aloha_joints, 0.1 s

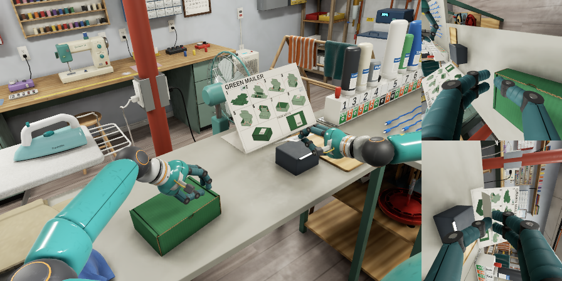R joints 87 78 -65 124 8 -55 89, 648 -194 192, 95 17 -24, 24 5 97, 0, tips 0 -7 144, 12 7 146, -12 6 146. L joints 101 81 -70 93 128 -54 -46, 590 176 173, 22 -68 -70, -22 66 -71, 5, tips 0 12 145, 12 -11 147, -12 -11 147. Torso joints 396. Base. Camera -20 340 674, 83 -27 -49, -36 -93 -9
[1.756, 1.410, -1.213, 1.630, 2.234, -0.944, -0.794, 0.04, 0.000, 0.012, 0.145, 0.012, -0.011, 0.147, -0.012, -0.011, 0.147, 1.513, 1.362, -1.142, 2.156, 0.139, -0.967, 1.547, 0.00, 0.000, -0.007, 0.144, 0.012, 0.007, 0.146, -0.012, 0.006, 0.146, 0.396, 0.000, 0.000, 0.000]

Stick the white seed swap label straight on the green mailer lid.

[1.752, 1.409, -1.214, 1.630, 2.235, -0.941, -0.797, 0.04, 0.000, 0.012, 0.145, 0.012, -0.011, 0.146, -0.012, -0.011, 0.146, 1.569, 1.245, -1.152, 2.182, 0.196, -1.118, 1.505, 0.00, 0.000, -0.001, 0.142, 0.012, 0.002, 0.144, -0.012, 0.001, 0.144, 0.398, 0.000, 0.000, 0.000]
